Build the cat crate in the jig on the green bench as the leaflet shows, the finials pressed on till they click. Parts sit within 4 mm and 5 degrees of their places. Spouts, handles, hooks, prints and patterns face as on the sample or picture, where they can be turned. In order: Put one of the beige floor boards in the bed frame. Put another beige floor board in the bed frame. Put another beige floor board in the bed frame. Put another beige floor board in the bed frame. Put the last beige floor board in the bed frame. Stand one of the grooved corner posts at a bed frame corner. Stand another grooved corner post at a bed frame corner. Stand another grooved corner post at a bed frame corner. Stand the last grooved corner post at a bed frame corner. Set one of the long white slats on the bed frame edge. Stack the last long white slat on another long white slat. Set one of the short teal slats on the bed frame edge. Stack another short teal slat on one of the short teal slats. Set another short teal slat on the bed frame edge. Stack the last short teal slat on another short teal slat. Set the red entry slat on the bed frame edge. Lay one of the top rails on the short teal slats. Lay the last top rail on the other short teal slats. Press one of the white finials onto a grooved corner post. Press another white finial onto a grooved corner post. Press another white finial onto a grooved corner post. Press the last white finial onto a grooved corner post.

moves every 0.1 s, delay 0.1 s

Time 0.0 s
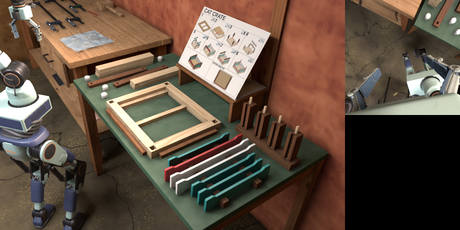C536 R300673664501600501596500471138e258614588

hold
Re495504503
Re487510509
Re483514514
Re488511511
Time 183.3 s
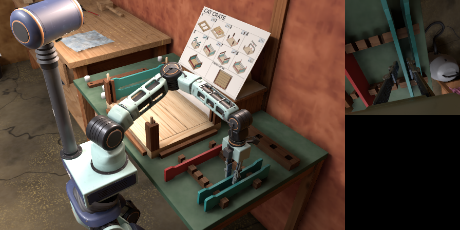C536 R563738467502600498556497417029e502660531

R500500500e502509502
R500493500
R500484500e497485496
R500472500e493467491
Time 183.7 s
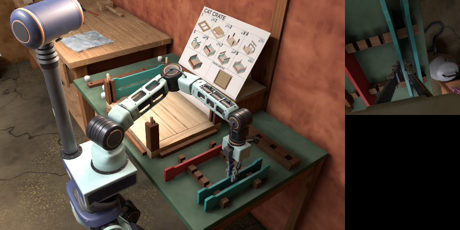C536 R563736467501600498556497417011e502662532

R499460502e490465492
R494453510e484473501
R488452520e477479509
R481451532499500500500e466481517
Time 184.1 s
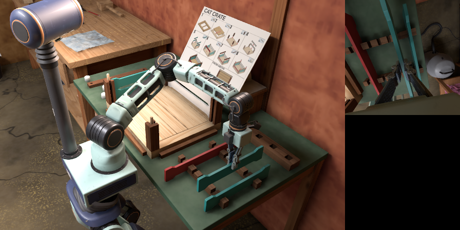C536 R561718470502600498556497417010e497649530

R475450542e457482522
R471450548499500500500e453485523
R471450549499500500500e452488521
R471451550499500500500e452487516
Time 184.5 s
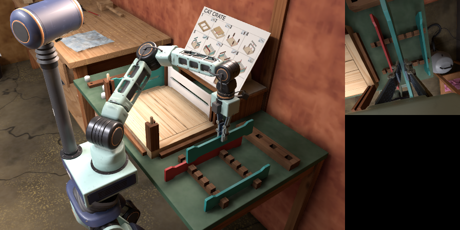C536 R550697488504600496555495417010e480641539

R470452551499500500500e449481508
R470460551499500500500e450481503
R470470550499500500500e452485501
R471482551499500500500
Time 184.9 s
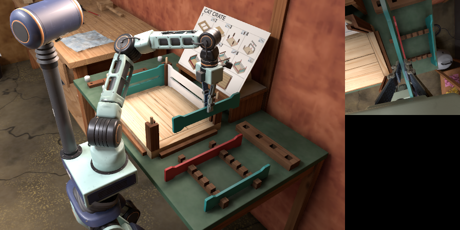C536 R536678509505600494555492417010e457634543

R471494550498500499500e457499504
R471505549
R472512546499500499500
R479522536
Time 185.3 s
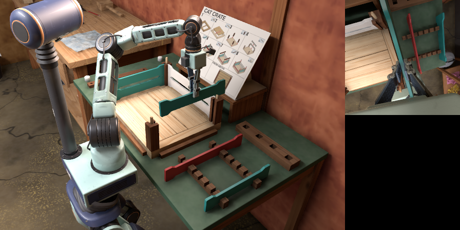C536 R523676531507599491554489417010e438634545

R485529525499500500500e482520511
R492529513e489518510
R497525505e494512507
R499516501e498506503
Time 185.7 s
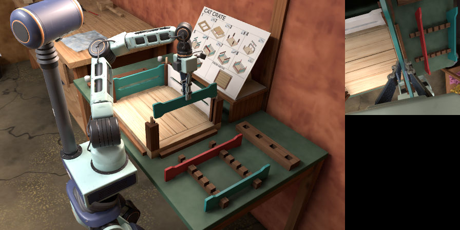C536 R517688540508599490554487417010e429642550

R500508500
R500503500
hold
hold
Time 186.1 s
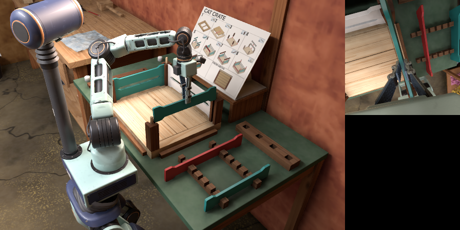C536 R517691540508599490554487417010e428644551

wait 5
R500500501
R500502501
R500503501
R500503501
R499502501
R499502501501500501500
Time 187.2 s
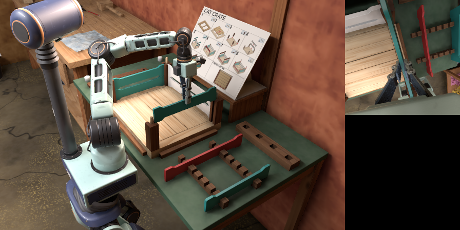C536 R517692541508599490554487417010e428644551

R500502500502500502500
R501503498504500503500
R501504497506500503500
R502508497506500503500
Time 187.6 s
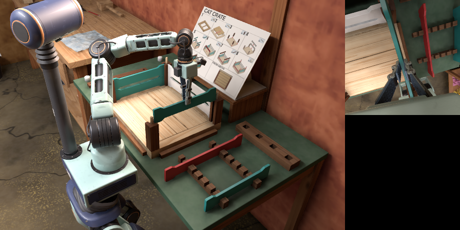C536 R517693540505600493555491417010e429643550

R502514497505500503500
R501523498e505505504
R500530499e501513508
R499537500500501500500e499516509
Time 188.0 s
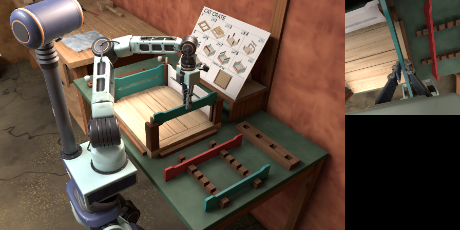C536 R518700539501600500555500417010e432641550

R500541500e500516508
R500540499e500516508
R499536499e500515507
R499528499e501511505
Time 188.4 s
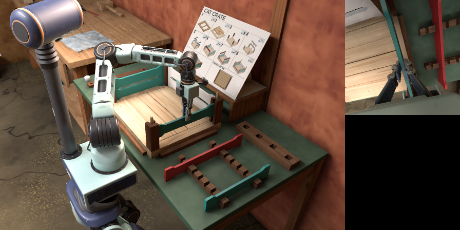C536 R518717539501600501555500417010e432648553

R500520500e501508504
R500512500e500506503
R499507500
R499503500
